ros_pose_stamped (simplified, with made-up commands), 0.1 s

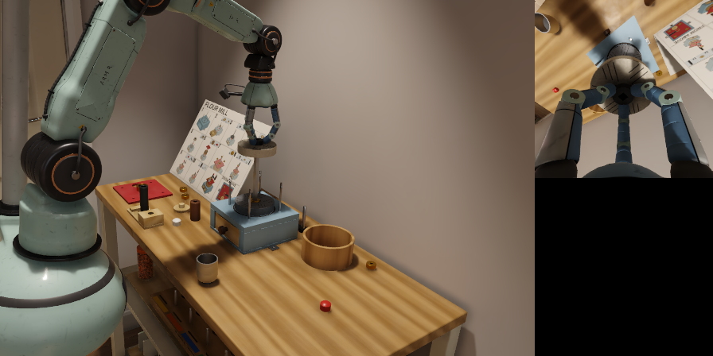R 479 66 283, -1 -1 -100, 89 45 -1, 25, tips 0 -21 146, 17 10 146, -18 10 146. Base. Camera -203 -941 641, 54 76 -36, 82 -57 5
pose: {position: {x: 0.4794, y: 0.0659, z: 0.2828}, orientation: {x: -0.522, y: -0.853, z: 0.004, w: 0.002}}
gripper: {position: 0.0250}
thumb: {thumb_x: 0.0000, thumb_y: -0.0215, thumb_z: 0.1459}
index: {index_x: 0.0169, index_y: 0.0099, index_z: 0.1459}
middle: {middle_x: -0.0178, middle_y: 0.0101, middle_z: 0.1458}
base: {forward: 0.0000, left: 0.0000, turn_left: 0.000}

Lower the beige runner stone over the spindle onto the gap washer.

pose: {position: {x: 0.4794, y: 0.0659, z: 0.2778}, orientation: {x: -0.526, y: -0.851, z: 0.004, w: 0.002}}
gripper: {position: 0.0104}
thumb: {thumb_x: 0.0000, thumb_y: 0.0014, thumb_z: 0.1339}
index: {index_x: -0.0118, index_y: -0.0069, index_z: 0.1261}
middle: {middle_x: 0.0110, middle_y: -0.0058, middle_z: 0.1270}
base: {forward: -0.0001, left: 0.0001, turn_left: 0.000}
